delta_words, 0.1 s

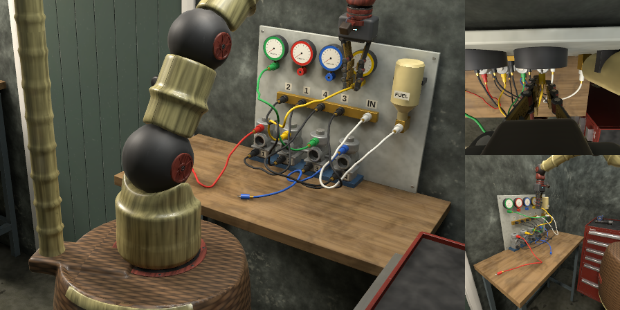R 335 442 1546, 4 100 7, 85 1 -52, 13. Base. Camera 746, 1 39 92, 100 -3 0

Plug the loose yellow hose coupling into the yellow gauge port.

R right 2 away 3 tipaway 0 close 13 B500500500
